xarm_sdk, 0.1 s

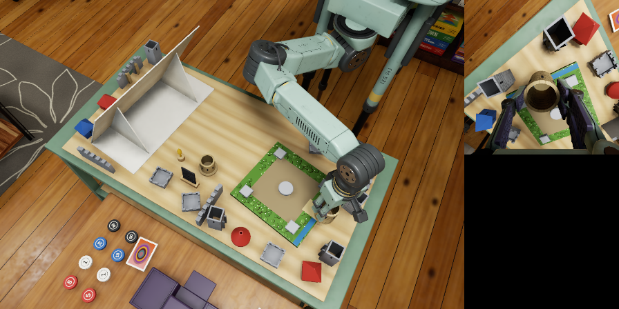R 688 222 129, 0 0 -100, 87 -50 0, 53. Base. Camera 1086 207 985, -38 -29 -88, -61 79 0
arm.set_servo_cartesian([688.0, 222.1, 128.6, 179.9, -0.1, 60.0])
arm.set_gripper_position(378)
base.move(0.0, 0.0, 0.0)

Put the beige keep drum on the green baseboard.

arm.set_servo_cartesian([685.9, 203.3, 133.2, 179.9, -0.1, 62.1])
arm.set_gripper_position(314)
base.move(0.1, 0.1, 0.0)
